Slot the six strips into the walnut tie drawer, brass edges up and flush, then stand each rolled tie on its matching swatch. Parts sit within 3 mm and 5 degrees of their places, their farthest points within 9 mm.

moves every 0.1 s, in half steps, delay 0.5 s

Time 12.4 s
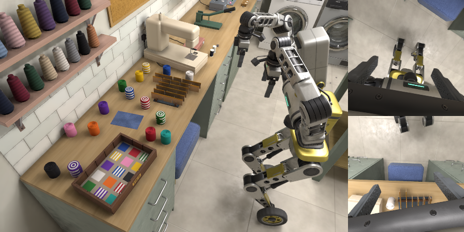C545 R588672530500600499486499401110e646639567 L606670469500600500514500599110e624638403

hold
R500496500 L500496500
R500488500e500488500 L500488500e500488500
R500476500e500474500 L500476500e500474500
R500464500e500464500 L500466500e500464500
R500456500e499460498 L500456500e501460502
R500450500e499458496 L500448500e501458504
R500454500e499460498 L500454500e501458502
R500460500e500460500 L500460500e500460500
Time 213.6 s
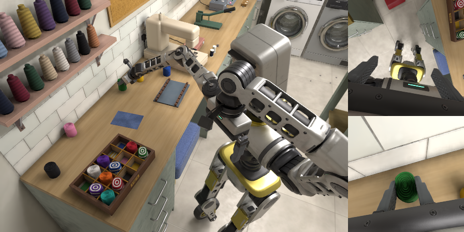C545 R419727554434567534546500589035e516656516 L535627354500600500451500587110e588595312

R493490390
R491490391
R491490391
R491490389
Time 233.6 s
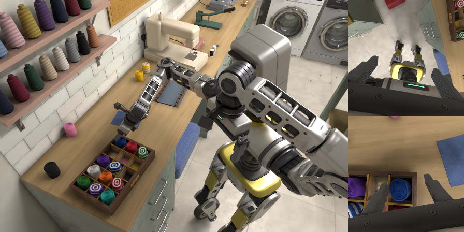C545 R437718451449585516530501595073e497664504 L534627354500600500451500587110e588596312

R508500614499520498500
R507500612499520498500e553482519
R507498612501518497500
R507498612502518499500
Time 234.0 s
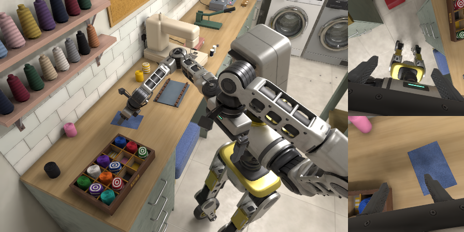C545 R439718472453586521541501591073e512656514 L535627354500600500451500587110e588596312

R508500614502518499500
R507498612500518500500
R507498612500518500500
R507500612502518499500e518500504
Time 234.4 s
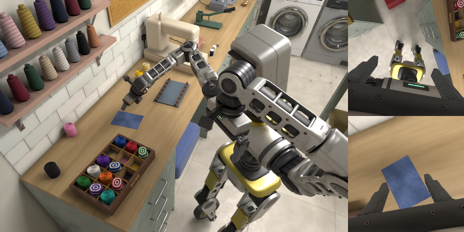C545 R441718500458586528555500583073e524651518 L534627354500600500451500587110e588596312

R507500612503518501500
R507498612503518501500
R508498614503518501500
R507498612503518501500
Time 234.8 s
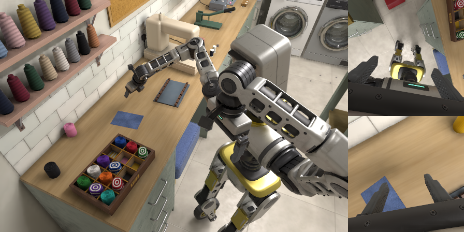C545 R443718525462586534566500575073e530648519 L535627354500600500451500587110e588596312

R507498610503518501500
R508498607503518503500
R507498599503516503500e473520497
R506500583501514502500e473526495
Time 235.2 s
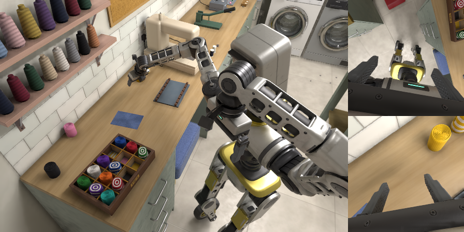C545 R444717550467586540576499565073e531648520 L535627354500600500451500587110e588595312

R502510554501510502500
R501520527
R499514509503502501500
hold
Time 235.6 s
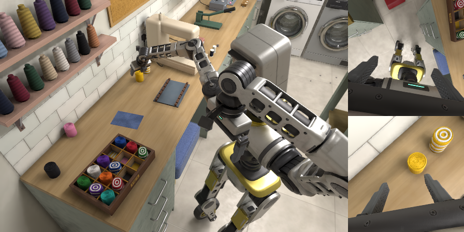C545 R446717572471584545584500555073e526651519 L535627354500600500451500587110e588595312

R500500500
hold
hold
hold
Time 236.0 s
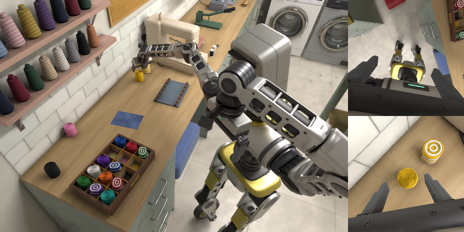C545 R446720578472584547586500552073e522654518 L534627354500600500451500587110e588595312

hold
R502502499
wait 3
R497514503
R493530509
R490546514
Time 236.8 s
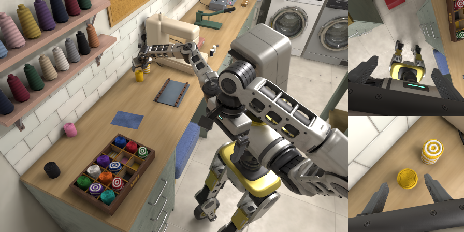C545 R447720578472584547586500552073e522654518 L534627354500600500451500587110e588595312

R491552516
R492544513499500498500
R493530511
R496514506500500500500
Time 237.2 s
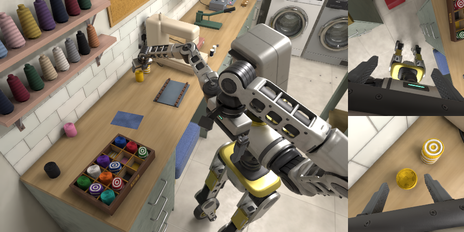C545 R446725579472584547586500552073e520655517 L535627354500600500451500587110e588595312

hold
hold
hold
R500500500500498500464
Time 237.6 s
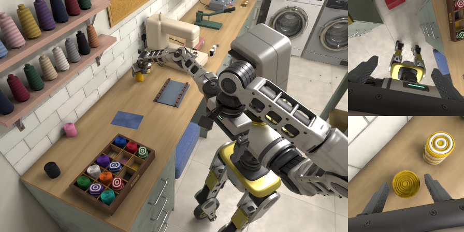C545 R444733582472584546586500552073e511660513 L534627354500600500451500587110e588595312

R500500500500496500500
hold
R500500500500498500500
hold
R500502500500500500497
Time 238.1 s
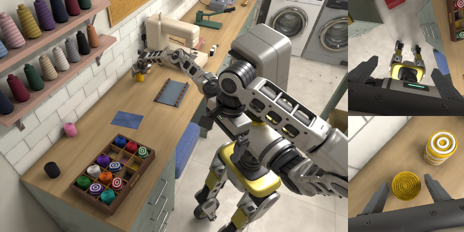C545 R444733582472584546585500552061e510660513 L534627354500600500451500587110e588595312

R500502500500500500496
hold
R500500500
R500500500500500500503
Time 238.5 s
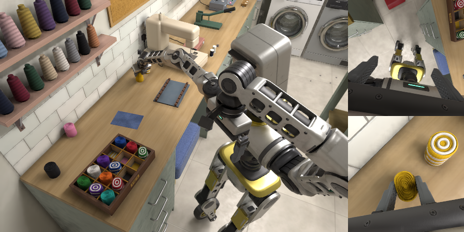C545 R444733582471584546584500554037e511660513 L535627354500600500451500587110e588595312

R500500500500500500490
R500488500500500500495
R499472498500500500507
R502462480499494498500
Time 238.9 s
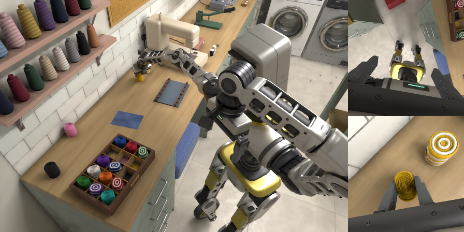C545 R444733582471584546584500554034e511660513 L535627354500600500451500587110e588595312

R504456458498488494497
R506464428495480491500
R508480402494472489500
R508488391494468489500
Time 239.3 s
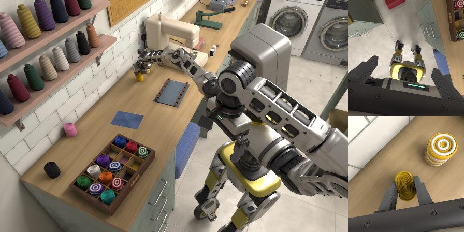C545 R444729582471584546584500554034e512659514 L534627354500600500451500587110e588595312

R510492389494468489500e546484509
R509494387492468490500
R509494387493468492503
R511494386493466492500
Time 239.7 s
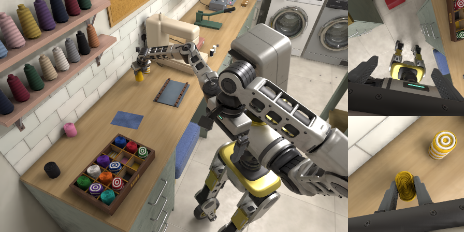C545 R445723567470587539575496566032e525653518 L535627354500600500451500587110e588595312

R511492386493466492497
R509492387493466492500
R509494387492466494500e507504502
R509494387492466496500
